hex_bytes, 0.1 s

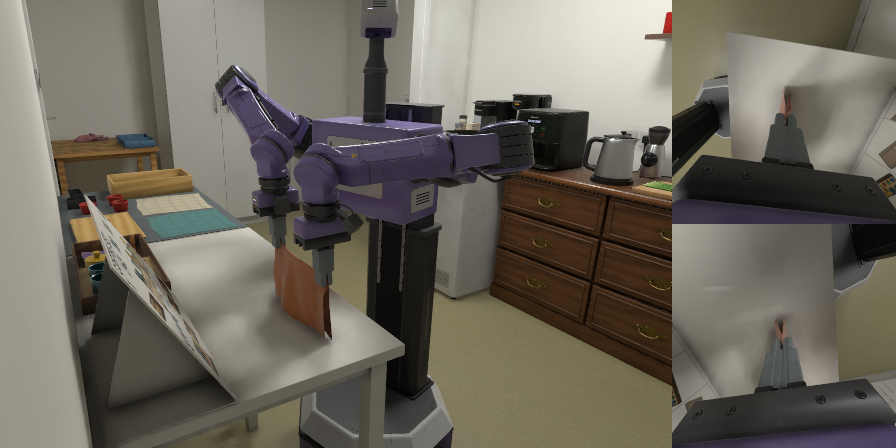R -129 374 1020, 3 100 1, 88 -4 48, 2. L -20 374 821, 3 100 2, -88 3 -48, 2. Base. Camera 503, 0 31 95, 100 -1 0

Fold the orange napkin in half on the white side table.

8F38717E97BE8027EAFFF70B77F7E88477FE7F7FA3800800800
